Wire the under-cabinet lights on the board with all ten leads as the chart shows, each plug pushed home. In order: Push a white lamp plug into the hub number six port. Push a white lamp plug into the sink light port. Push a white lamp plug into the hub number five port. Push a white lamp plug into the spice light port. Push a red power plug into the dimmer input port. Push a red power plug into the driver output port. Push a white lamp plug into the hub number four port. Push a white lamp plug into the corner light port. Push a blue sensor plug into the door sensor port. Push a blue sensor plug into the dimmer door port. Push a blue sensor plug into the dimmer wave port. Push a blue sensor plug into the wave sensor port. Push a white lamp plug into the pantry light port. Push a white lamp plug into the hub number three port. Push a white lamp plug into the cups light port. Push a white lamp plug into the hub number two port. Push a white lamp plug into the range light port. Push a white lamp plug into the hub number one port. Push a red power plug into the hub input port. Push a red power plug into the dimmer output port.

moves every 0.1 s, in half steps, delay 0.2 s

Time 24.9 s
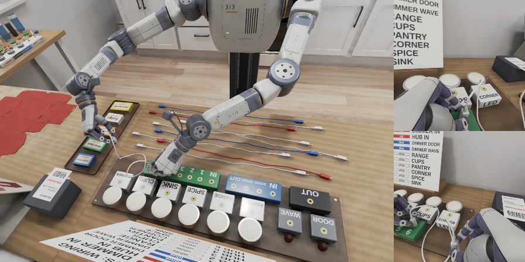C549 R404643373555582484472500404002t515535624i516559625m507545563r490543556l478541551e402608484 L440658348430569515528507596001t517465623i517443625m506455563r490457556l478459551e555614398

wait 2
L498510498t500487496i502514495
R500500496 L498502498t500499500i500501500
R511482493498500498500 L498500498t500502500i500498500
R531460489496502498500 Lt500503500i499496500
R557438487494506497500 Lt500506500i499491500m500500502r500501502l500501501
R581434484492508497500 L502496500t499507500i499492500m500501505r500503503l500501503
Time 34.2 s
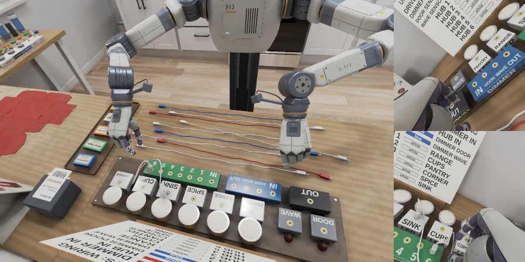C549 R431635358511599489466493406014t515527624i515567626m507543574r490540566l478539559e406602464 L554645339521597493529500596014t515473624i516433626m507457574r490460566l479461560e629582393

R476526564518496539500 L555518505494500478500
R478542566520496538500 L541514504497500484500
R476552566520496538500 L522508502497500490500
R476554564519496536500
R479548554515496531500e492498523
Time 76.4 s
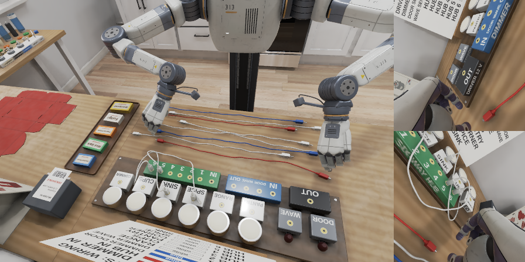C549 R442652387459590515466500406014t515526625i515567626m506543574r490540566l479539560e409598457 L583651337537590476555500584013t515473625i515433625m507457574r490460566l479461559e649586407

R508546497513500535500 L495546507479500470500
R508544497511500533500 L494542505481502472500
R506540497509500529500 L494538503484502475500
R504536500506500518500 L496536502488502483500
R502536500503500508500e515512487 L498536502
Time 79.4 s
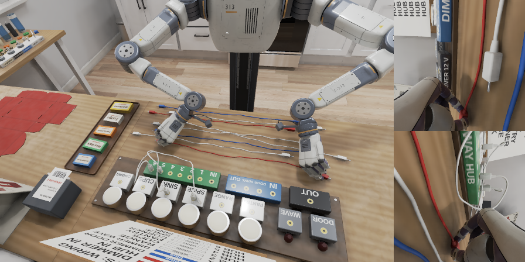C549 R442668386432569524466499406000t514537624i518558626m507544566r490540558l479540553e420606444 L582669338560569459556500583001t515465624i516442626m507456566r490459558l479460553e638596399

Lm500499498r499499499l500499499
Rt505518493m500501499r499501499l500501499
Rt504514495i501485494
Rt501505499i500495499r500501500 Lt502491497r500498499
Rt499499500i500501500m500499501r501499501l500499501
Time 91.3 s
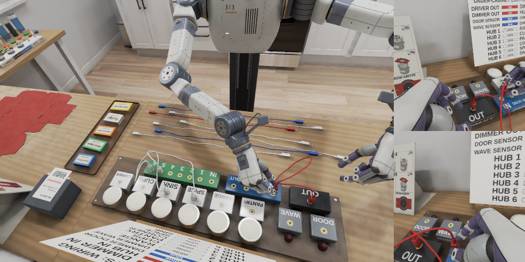C549 R537651321566571477472495404001t516536624i515560626m507545562r490543556l478542551e464621424 L581636322445582516528500596013t515473624i515433626m506456574r490460566l479461559e652591411

R498506500502498502500
R498512502506498501500
R498514502
R500512502
R500510500
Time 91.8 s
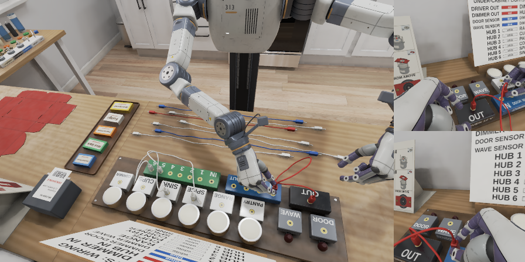C549 R537653321566572479473497404001t516536624i515560626m507545562r490543556l478542551e464621423 L581636322445582516528500596013t515473624i515433626m506456574r490460566l479461559e652591411

R500508500
R500510500
R500510500
hold
hold
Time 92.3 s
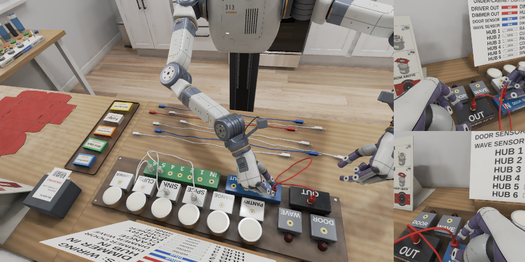C549 R537655321566572479473497404001t516536624i515560626m507545562r490543556l478542551e464622424 L581636322445582516528500596013t515473624i515433626m506456574r490460566l479461559e652591411

Rt500511497i502488496
Rt500513496i502486495
Rt501515495i503484494
Rt501517494i503483494
Rt501518493i503482493
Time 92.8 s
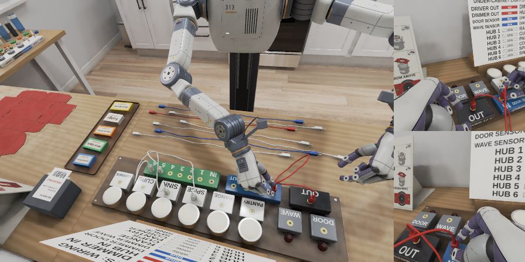C549 R536655321566572479473497404001t515536625i516559626m507545562r490543556l478542551e464622424 L581636322445582516528500596013t515473624i515433626m506456574r490460566l479461559e652591411

R500504500t502525490i504476490
R500506500t503525489i505475488
R500510500i505474488
R500514500
R500518500
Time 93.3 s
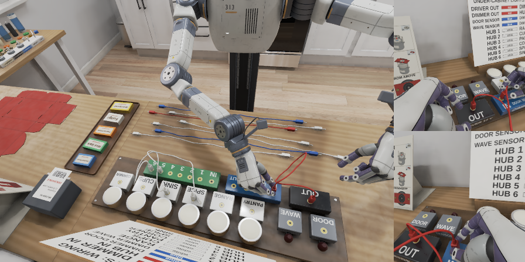C549 R536655321566572479473497404000t515537624i516559626m507545562r490543556l478542551e465622424 L581636322445582516528500596013t515473624i515433626m506456574r490460566l479461559e652591411

R500520500
R500522500502500502500
R502522500
R502522500t500525489
hold
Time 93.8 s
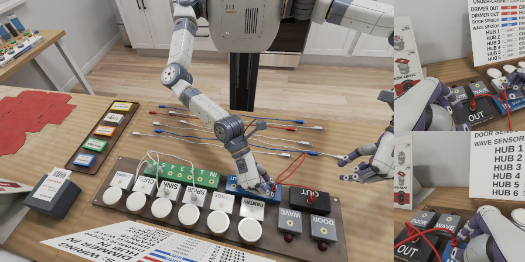C549 R536657321566572479473497404000t517537624i516559626m507545562r490543556l478542551e465623424 L581636323445582516528500596013t515473624i515433626m506456574r490460566l479461559e652591411

hold
hold
hold
R500508502t500515495i503484494 L494502505497500494500
R500502502t500503499i500497499 L489500513497500488500
R500500500t500498500i500501500 L484498524494498480500e509472505
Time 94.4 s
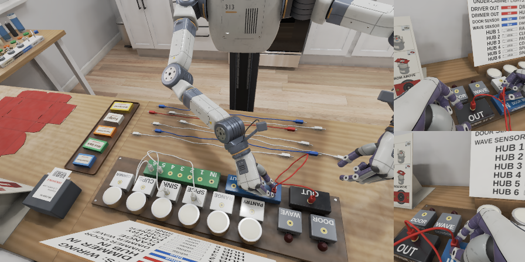C549 R537657321566572479473497404000t517537624i516559626m507545562r490543556l478542551e465623424 L581636322445582516528500596013t515473624i515433626m506456574r490460566l479461559e652591411

R500500500t500496500i499503500e498494498 L481498530494498476500
Rt499492500i499507500m500500502r500499502l500499501e498494498 L477498534492500475500
R498496500t499491500i499507499r500497503 L477498536491500473500
R490486503t499494500i500504499m499499507r500498506l501498505 L477500534491500473500
R480470506500500502500m499499504r500499504l501499503 L477498534493500472500
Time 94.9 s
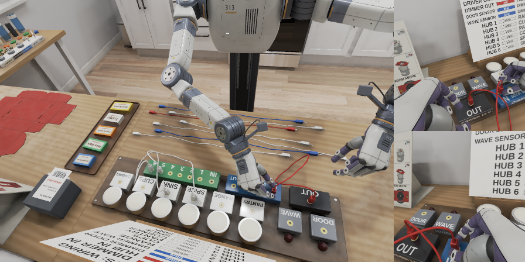C549 R536657321566573480473497404006t516533624i516564626m507545563r490542556l478542551e465622424 L578636327457590512527500596013t515473624i515433626m506456574r490460566l479461559e654586412

R463440513501500506500i500499500m500499507r500500503l501499506 L475500534493500472500
R447414517503500512500m500500505r500500502 L475500534493500472500
R440396524506500518500m500500505r500500502e437442496 L475498534492500475500
R436400530508500525500r500500502l500500502e439432496 L477500534492500475500
R426428545511500527500r500500502e432442506 L477502534491500473500
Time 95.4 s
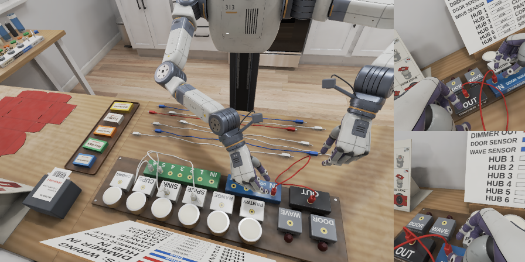C549 R530648323563575480473497404014t516527624i515567625m507543572r490540562l479539558e458619424 L573636335478597506527500596013t515473624i515433626m506456574r490460566l479461559e653583411

R413460556511500529500r500500502e426458521 L477504534493500472500
R402486565511500527500e419472536 L475508536493500472500
R398494568509500527500r500500501e419474542 L473514539493498472500
R398500570509500527500 L474522541491498473500
R400500570511500527500 L474528541494500474500
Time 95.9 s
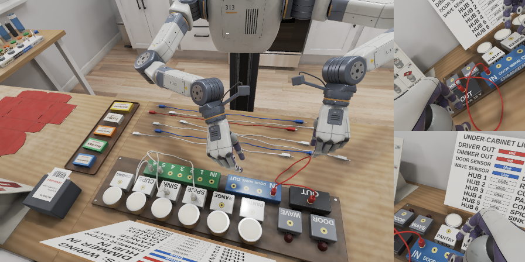C549 R511633334546588485473497404013t516527624i515567625m506543574r490540565l478539560e441607427 L568637343499600500527500596013t515473624i515433626m506456574r490460566l479461559e649580407

R400500570511500527500 L474534541494500474500
R400500570511498527500 L472536541493500472500
R400502570511498527500 L472538541491500473500
R400502570510500525500e439472560 L472538541493500472500
R400500570508500525500 L479530534494500478500
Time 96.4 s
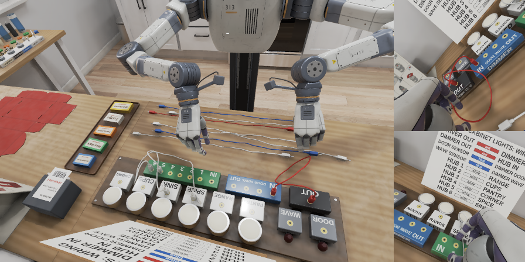C549 R484633352524597491473498404013t516527624i515567625m506543574r490540566l478539560e421602441 L562644353523597493526500596013t515473624i515433626m506456574r490460566l479461559e637581397

R400500570508500525500 L484522526495500484500
R400502570509500527500
R402504567511500527500
R404512565510500525500 L500500500
R404522565510500525500
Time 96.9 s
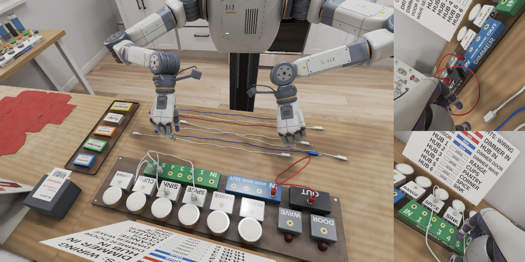C549 R460633368503600497473498404013t516527624i515567625m506543574r490540566l478539560e409597457 L559649359536593489526501596013t515473624i515433626m506456574r490460566l479461559e629583393

R404532567508500523500e467488577
R404536567508500523500e469490581
R406538565506502524500e475492579
R408540565508502525500e479494576
R406542565508500525500e483490576
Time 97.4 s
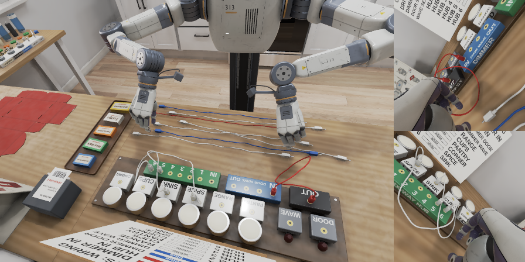C549 R438638382485599503474499404013t516527624i515567625m506543574r490540566l478539560e402595471 L559649359536593489526501596013t515473624i515433626m506456574r490460566l479461559e629583393

R409540563508500523500
R424532551506500518500
R445524537503500514500
R470514521503500508500
hold
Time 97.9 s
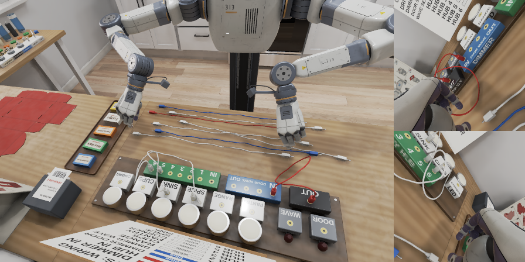C549 R417647396467594509473500404013t516527624i515567625m506543574r490540566l478539560e398593488 L559649359536593489526501596013t515473624i515433626m506456574r490460566l479461559e629583393

hold
R500500500
hold
R500506500501500506500 L498506500499500494500t500497499i500504499
R504516500503498514500 L496518500497500486500t500492499i501509498m500500498r500500498l500500499
R508530499506496524500 L494532503494500476500t500497499i500504499m500500499r500499500l500501500
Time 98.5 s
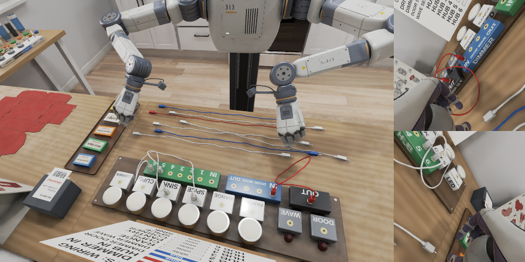C549 R412649399464593510473500404013t516527624i515567625m506543574r490540566l478539560e398593491 L559649359536593489526501596013t515473624i515433626m506456574r490460566l479461559e629583393

R508540497509494529500 L492540501493500469500t500493498i501507498m500500498r500500498l500500498
R508546497509494533500 L492544501491500465500t500504501i500495501m500500501r500500501l500500501e421512473
R508548499509494535500 L490546501491500463500i499495501l500500501e419518475
R510544501509496535500 L492544503491500465500e424524481
R510540501509496531500 L492540503491500469500e430528486
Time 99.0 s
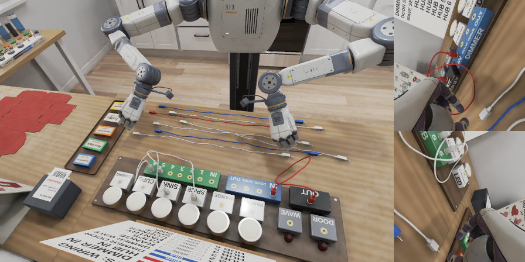C549 R413655399447584513476500403013t516527624i515567625m506543574r490540566l478539560e399597485 L558656359552584486526500596003t515467623i516441624m507456573r490460565l479461558e618586388

R508536499506496524500 L494536503494500476500e443522491
R504538500 L498536502
R500534502 L500534500
R500526500 L500526500
R500516500 L500516500498500500500
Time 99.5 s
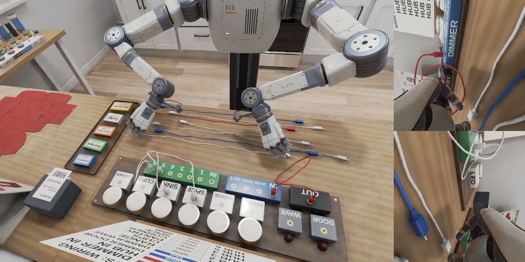C549 R414664399430570515480500402013t516527624i515567625m506543574r490540566l478539560e402604477 L557665359570569482526499597011t515472624i515436625m507456574r490460566l479461560e603591385

R500510500 L500510500
L500506500
R500502500
hold
Rt500504500i500496500 Lt500494500i500503500
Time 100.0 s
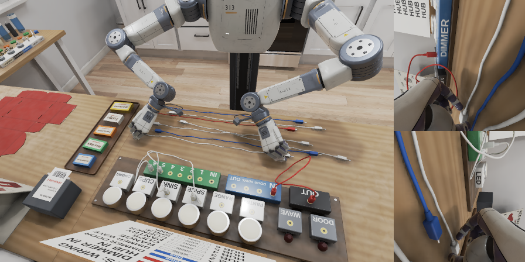C549 R414668399430570515480500402013t515527624i515567625m506543574r490540566l478539560e403606476 L557669359570569481526500597011t515472624i515436625m507456574r490460566l479461560e602594385

hold
Rt500504500i500496500 L502500502i500504500
Rt500504500i500496500 Lt500495500i500504500
Rt500504500i500496500 Lt500496500i500504500
Rt500504500i500496500 L500502500t500498500
Rt500504500i501495500 Lt501494498i501506498m500500499r500500499l500500499
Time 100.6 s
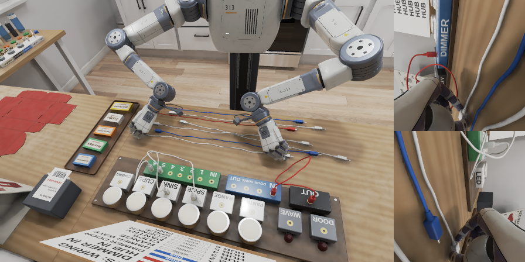C549 R414668399430570515480500402007t515531624i515562625m506543574r490540566l478539560e403606476 L558669360570569481526500597003t515466624i515439625m507456574r490460566l479461560e603594385

Rt500499500i500498500 Lt502488495i502512495m500500497r500500497l501500497
Rt500506498i501493498m500500499r500500499l500500499 Lt502483493i503517493
Rt501514495i502487495m500500497r500500497l501500497 Lt502483494m500500497r500500497l501499497
Ri502489496 Lt502484494i503517494m500500497r500500497l501500497
Rt501508498i501494498m500500497r500500497l501501497 Lm500500497r500500497l500500498
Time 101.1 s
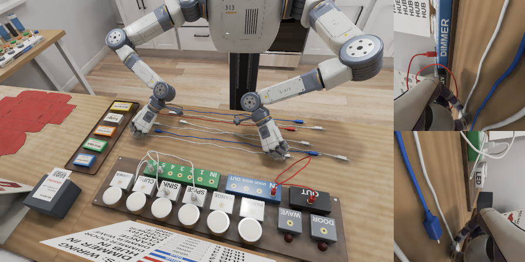C549 R414668399430570515480500402003t515533624i516558626m506544574r490540566l478539560e403606476 L558669360570569481526500597000t515463624i516441625m507456572r490460564l479461557e603594385

Rt501507498m500500497r500500497l501500498 Lm500500497r500500497l500500498
Rm500500497l500500498
Rm500500497r500500497l500500498 Lm500500497r500499497l500499498
hold
Rm500500497r500501497l500501498 Lm500500497l500499498
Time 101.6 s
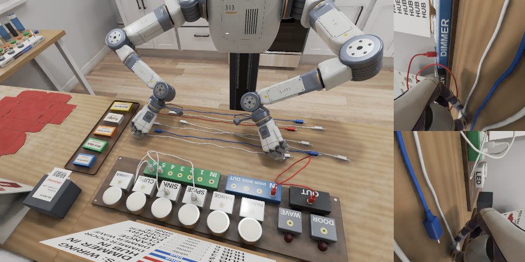C549 R414668399430570515480500402001t515535624i516558625m507544568r490540560l479540555e403606476 L558669360570569481526500597000t515463624i516441625m507456567r491460559l479460553e603594385

Lm500500497r499499499
Rm500500497l500501498
hold
Rm500501498r499501499 Lm500499499r500499499l500499499
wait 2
R504482500t502507498r500502499l500501499 L496476502502500502500
R508458497500500496500e496480500 L490446505503500508500
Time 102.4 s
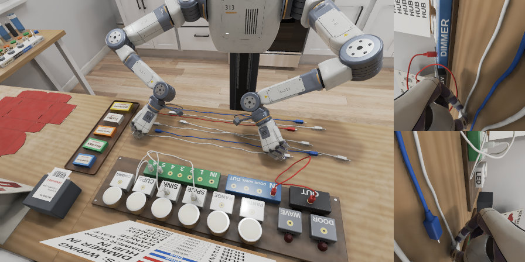C549 R414668399430570515480500402002t515535624i516558625m507545563r490541557l478541552e403606476 L558669360570569481526500597000t515463624i516441625m507455562r490458556l478458551e603594385

R514432495497500492500e492470505 L480412506505500516500t501487496i502514495r500499500
R518416494495500486500e491464509 L475396508506500524500t501493498i501509497
R524410494494502480500e491464509 L467390509509500531500t501495499i501507498
R525410492494502474500 L465398507509500537500t501494498
R525418490493502470500 L458412506512502539500
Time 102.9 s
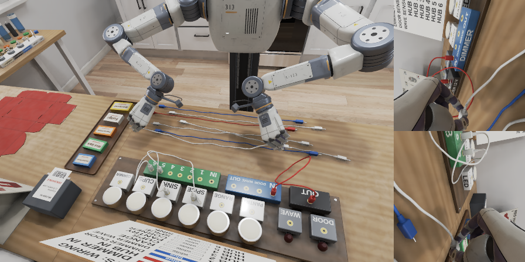C549 R418654398436575513479499402002t516535624i516558625m507545563r490543556l478542551e401599478 L553650361559579484526500596001t515464624i516441625m507455562r490457556l478458551e609584386

R523426490493502469500 L452426506512502539500
R517440490493502469500 L444438505512500539500e514480505
R511452489491500469500 L438448504512500541500
R501464490491502469500 L434454502512500541500
R497474488491502469500 L434458504510500539500
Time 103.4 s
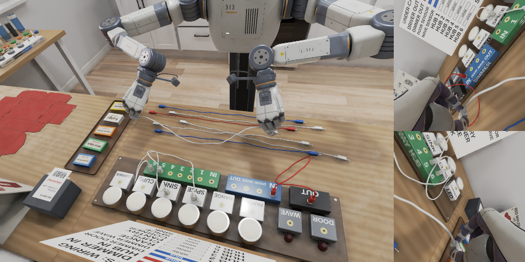C549 R423639396454588510478499402002t516535624i516558625m507545563r490543556l478542551e399594480 L541635363534593490527500596002t515464624i516441625m507455562r490457556l478458551e614579387

R495478488493502469500 L432458504510500539500
R495480488493500469500 L430462504510502539500
R495478488491502471500 L420468507512502539500e486506495
R495480488491502469500 L411476510512502539500
R495480488491502469500 L399484515509500537500
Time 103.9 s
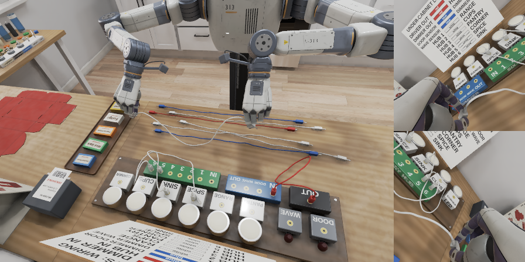C549 R423633393478597504477499403002t516535624i516558625m507545563r490543556l478542551e398591486 L524625364503600498528501596002t515464624i516441625m507455562r490457556l478458551e614579387

R493480491491500469500 L391492518509500535500t501492498i501508497
R495480488491500469500 L387498520509500535500t501493498i501507498
R493482491491502469500 L387500520509500535500t501492498i501508498e435528492
R495482488493502469500e498490518 L389500520509500533500
R495482490493502470500 L387500520507500533500t501490497i502510497
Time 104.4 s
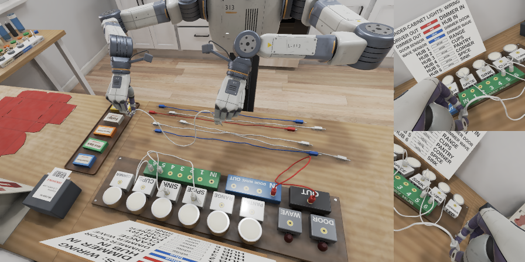C549 R423629390503600498476499403002t516535624i516558625m507545563r490543556l478542551e397590492 L498622368474596506528501596002t515465624i516441625m507455562r490457556l478458551e603584385

R495478488491502471500 L387500516507502533500t501489496i502512495
R495486490491502469500 L390508508507502533500t501487496i502513495
R495486486491500469500 L403514475509500531500t502485494i503515494
R492490483491502469500 L420524439509500529500t502483494i503516494
R491508473491502471500t500507498 L443532407506500526500
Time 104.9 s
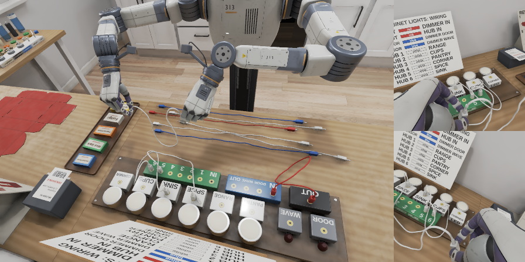C549 R423624387530595491474499403002t516535624i516558625m507545563r490543556l478542551e397589496 L469623370448584513528502596001t515464624i516441625m507455562r490457556l478458551e584594385

R490528461493502472500 L462538395504500522500e475532508
R491552451494500476500 L472550394504498518500
R491566445496500480500 L477566406501498514500
R489574445497502484500 L486590435501500510500
R489572445497502488500i501493497 L493602465
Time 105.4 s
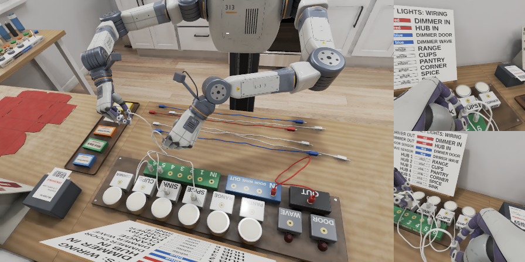C549 R422629379548587487473500404002t515535624i516558625m507545563r490543556l478542551e397591492 L459630350435574517528502596001t515464624i517441625m507455562r490457556l478458551e578600386

R492558455495502490500t501509498i502491497 L501594488e489544515
R495542466t501511497i502489496 L502572496e493530513
R497522484498500496500t501513496i502488496 L504540498t503489497i501511496
R497508494t501506498i501493498m500500499 Lt502494498i500506498
hold
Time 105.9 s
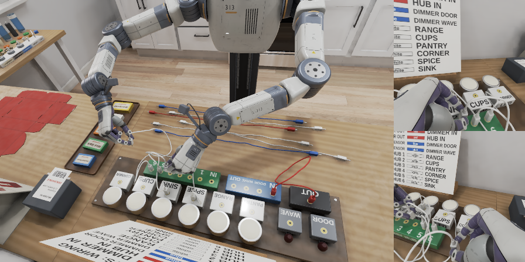C549 R421643368555582484473500404002t515535624i516558625m507545563r490543556l478542551e400599482 L457650344433572517528503596001t515464624i517441625m507455562r490457556l478458551e574610390

R500500500 L500500502
Rt501507498
hold
L500502498502500502500
L502508496509500505500
